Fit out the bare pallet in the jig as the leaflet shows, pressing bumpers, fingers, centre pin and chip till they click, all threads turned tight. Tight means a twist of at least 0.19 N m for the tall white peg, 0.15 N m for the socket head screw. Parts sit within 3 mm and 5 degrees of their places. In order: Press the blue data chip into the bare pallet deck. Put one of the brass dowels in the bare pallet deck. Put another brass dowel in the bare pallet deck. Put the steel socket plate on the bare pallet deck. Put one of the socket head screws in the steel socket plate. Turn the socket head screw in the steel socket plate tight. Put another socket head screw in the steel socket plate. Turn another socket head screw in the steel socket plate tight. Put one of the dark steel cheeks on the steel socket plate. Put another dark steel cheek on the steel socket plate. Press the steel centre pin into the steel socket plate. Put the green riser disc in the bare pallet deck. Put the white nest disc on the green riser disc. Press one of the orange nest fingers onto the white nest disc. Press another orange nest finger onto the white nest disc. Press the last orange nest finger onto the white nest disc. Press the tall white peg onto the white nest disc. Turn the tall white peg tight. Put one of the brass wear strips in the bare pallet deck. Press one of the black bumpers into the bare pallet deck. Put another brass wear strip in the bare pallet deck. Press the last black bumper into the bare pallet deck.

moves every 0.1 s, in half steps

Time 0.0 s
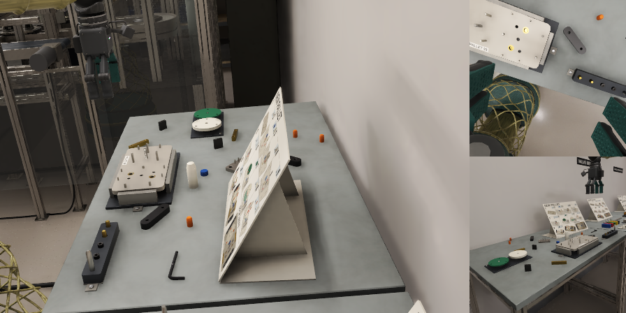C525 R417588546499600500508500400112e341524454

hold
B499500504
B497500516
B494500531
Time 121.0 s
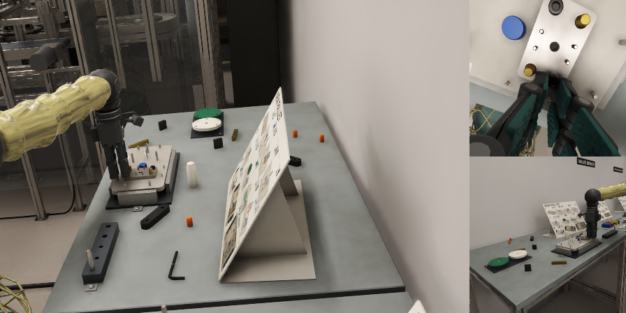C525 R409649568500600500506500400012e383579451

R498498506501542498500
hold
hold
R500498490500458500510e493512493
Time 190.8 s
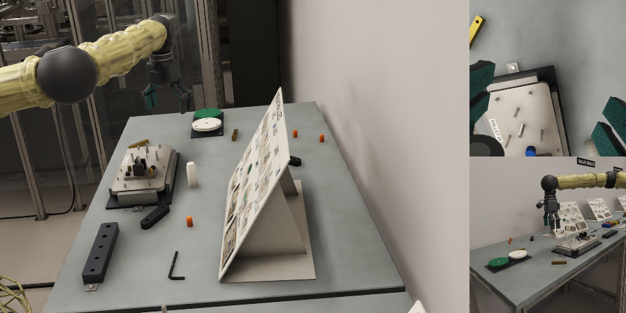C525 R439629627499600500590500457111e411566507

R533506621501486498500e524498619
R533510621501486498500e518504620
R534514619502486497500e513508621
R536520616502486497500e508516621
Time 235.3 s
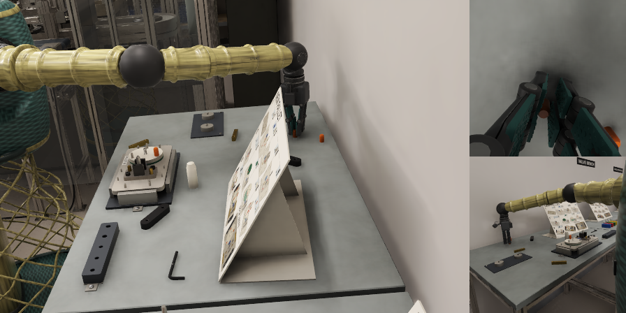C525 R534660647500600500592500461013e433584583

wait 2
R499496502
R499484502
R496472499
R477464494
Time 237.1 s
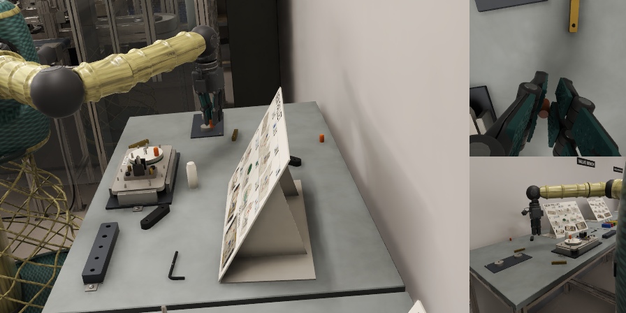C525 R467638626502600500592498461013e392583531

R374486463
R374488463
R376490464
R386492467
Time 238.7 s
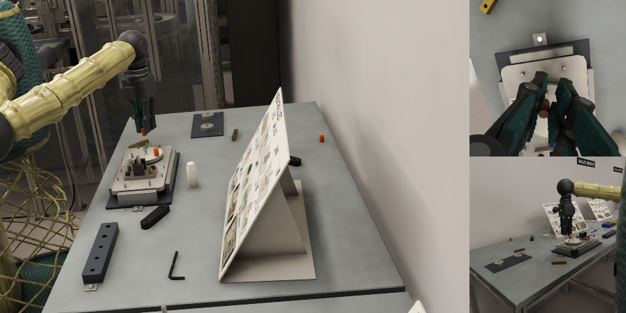C525 R422636612500600500592500461013e357598513

R503528500
R500524500
R499518502
R499514502
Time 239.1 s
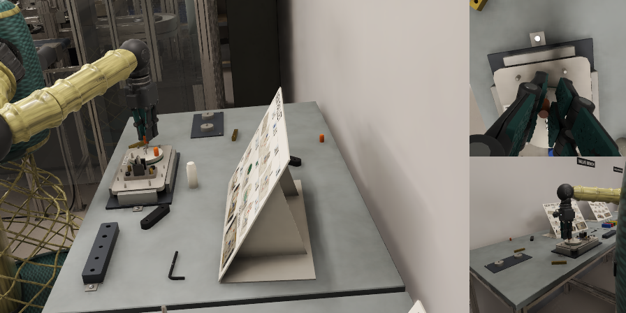C525 R423641612500600500592500461013e357599512

R499516502
R499522502
R500524500
R500524500
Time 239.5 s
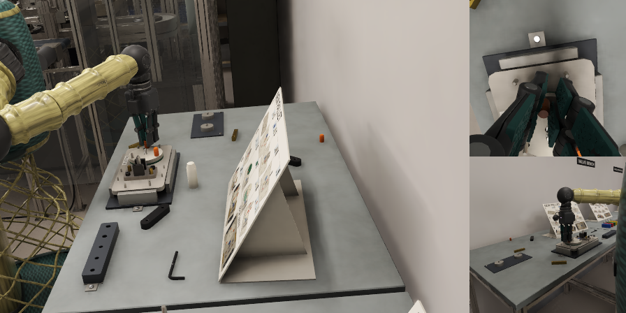C525 R423646612500600500592500461013e356599512

R497520500
hold
hold
R497508500
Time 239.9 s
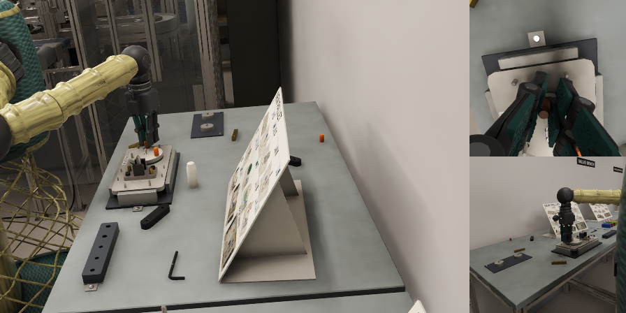C525 R423646612500600499592499461013e357598512

R497498500
R497496500
hold
hold
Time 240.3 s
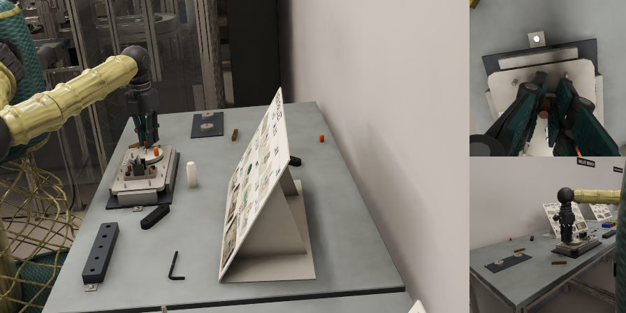C525 R423646612500600500592500461013e356599512

R499496502500500500517
hold
hold
hold
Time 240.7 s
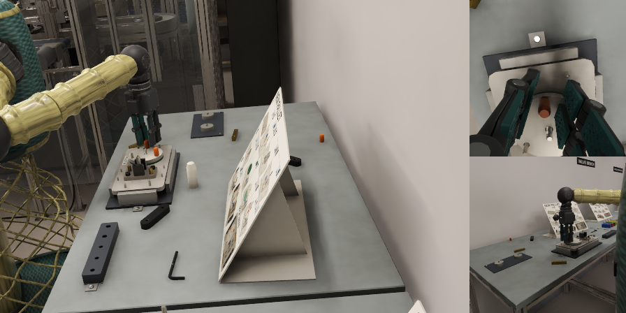C525 R423645612501600500592500461030e356599512

R500486500
R500464500
R521458505500498500500
R558468511500494500500
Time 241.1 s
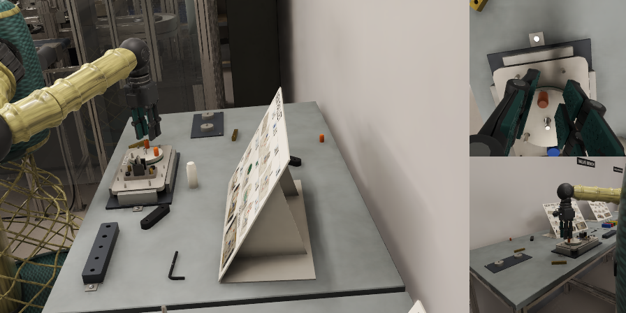C525 R424640612501600500592499461030e358598513

R591480517499490502500
R611486519499488502500
R619488522498486499500
R620488523500486497500
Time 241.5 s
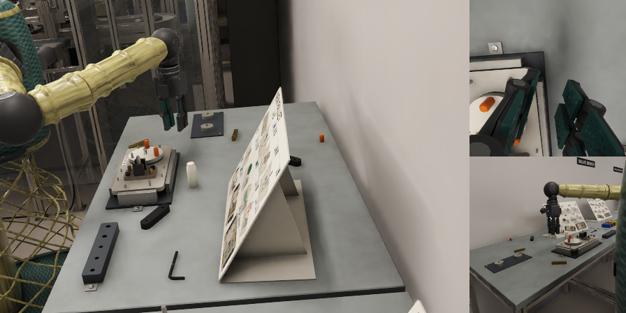C525 R447636616499600500595501469030e375590520

R623490523500486497500e582470547
R624494521500486497500e578472552
R622500522500486497500e576472556
R622498522500486497500e573472559
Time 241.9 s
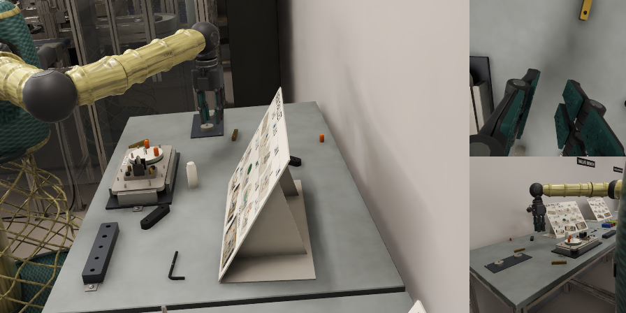C525 R470635620499600500598501478030e393583532

R622502522500486497500e573476563
R623506523500486497500e571482567
R622512522500486497500
R622516522500486497500
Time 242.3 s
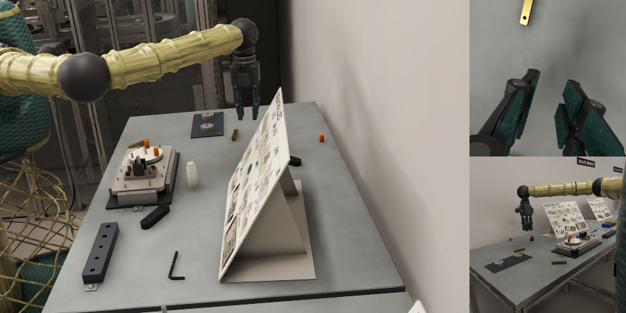C525 R500636626499600500599501490030e409578547

R622518522500486497500
R620522521500486497500e564502586
R618528519499486494500e565512592
R615536520498486496500e562512602
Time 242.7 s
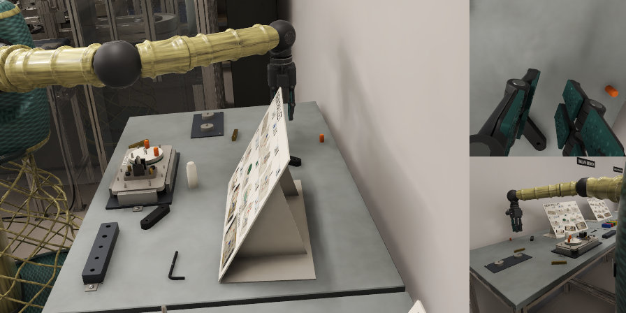C525 R526641630499600500600501500030e424578567

R608540520498486496500e557520603
R593542517498488496500
R572540512500490497500
R553534508500492497500
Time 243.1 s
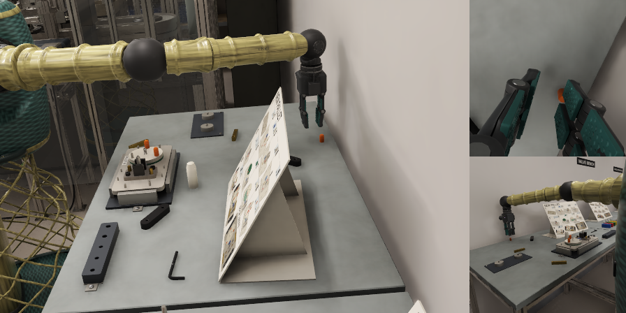C525 R547650634498600500600501510030e435582590

R533522506
R513508502498498496500
hold
hold
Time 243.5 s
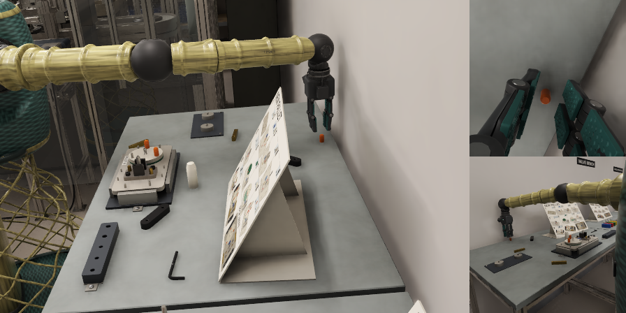C525 R551653634500600500599500512030e438584596

hold
R500518503
R502534501501500498500
R502536501
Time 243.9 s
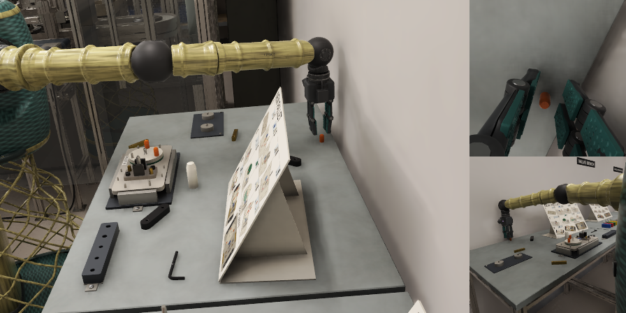C525 R551657635500600500599500512030e438586596

R500526500
R498512503
R498502503
R499498502
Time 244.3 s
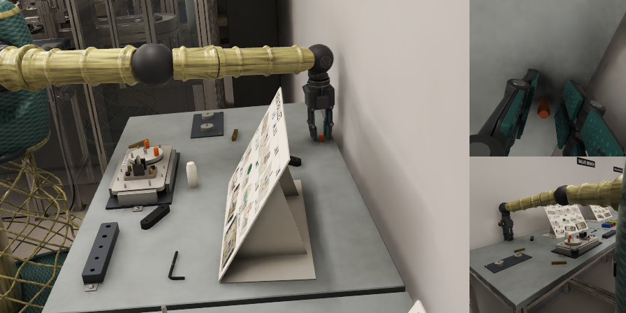C525 R551660635501600500599499512030e438587596

hold
hold
hold
R499498502500500500470
hold
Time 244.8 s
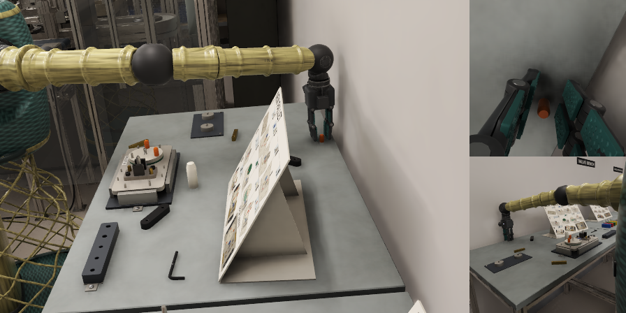C525 R552660635501600500599499512025e438587596

hold
hold
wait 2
R499490502
R499478502e500500497
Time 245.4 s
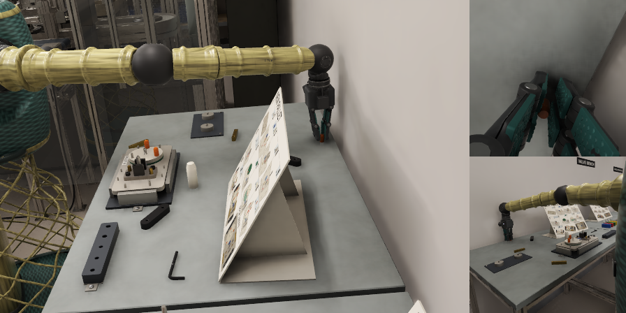C525 R552660635501600500599499512013e438587596

R487466498500506500500
R468462490500516500500
R447454482500528500500
R424448476500538500500
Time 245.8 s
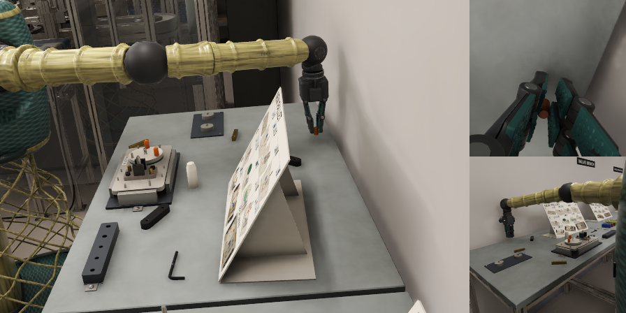C525 R545652633501600500600499500013e434583586

R406446471502546501500e445470390
R391448467502550501500e436478386
R383456464502552504500e429488389
R382462463502554504500e426496397
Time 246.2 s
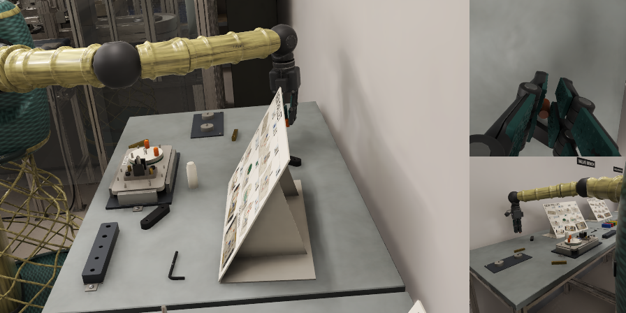C525 R523642626502600500594498465013e420577561

R380468462502554504500e426498407
R377474463501554506500e423506412
R376480462500554503500e420516415
R376484462500554503500e419522421
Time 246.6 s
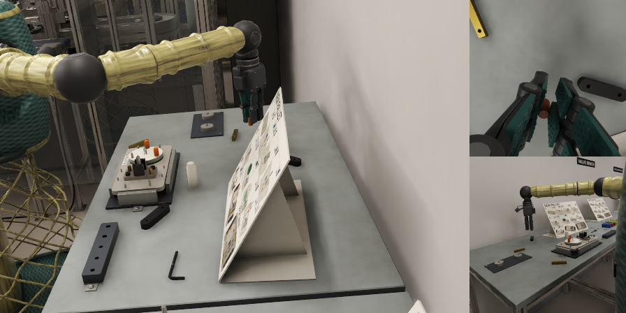C525 R497636617502600499572498431013e403579541

R376490462500554503500e417526427
R376494462501552506500e413536429
R376496462502552504500
R376498462500554503500
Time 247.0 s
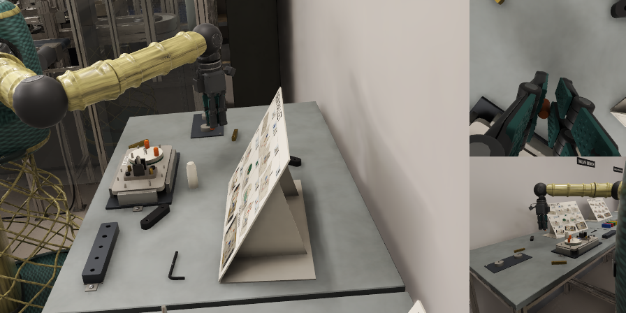C525 R471634609502600500540499409013e383586525

R376500462500554503500
R376504462500554503500
R376508462499554504500
R376510462501554506500
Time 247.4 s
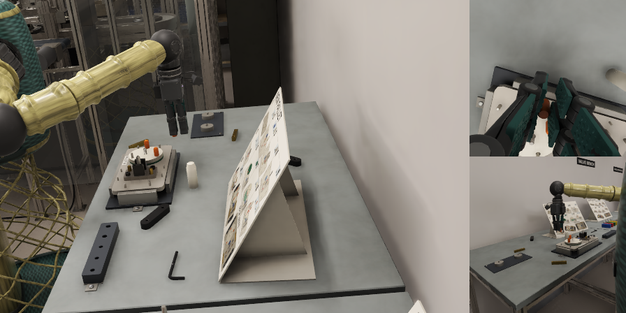C525 R444635600502600499501499400013e362597514

R383514464500550503500
R395514468500546503500
R414514474500538503500
R435516481500528503500
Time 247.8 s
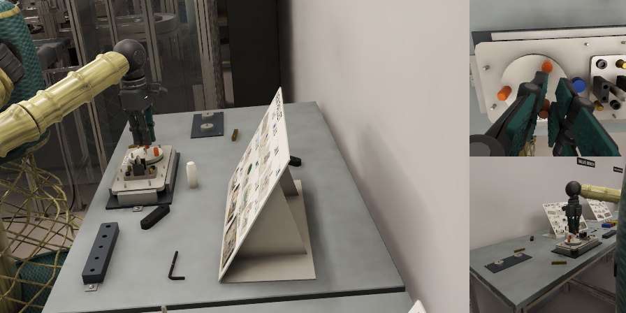C525 R422638593501600500468500405013e340607509

R459514488500518503500
R482508495
R496504499499502502500
hold
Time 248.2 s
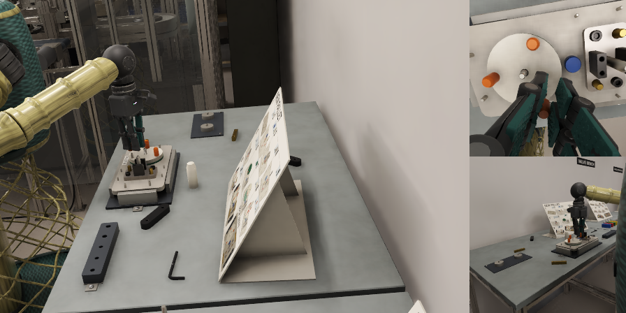C525 R416640592500600500461499408013e334609508

hold
hold
R500504503
R502508504501500498500
R500512503
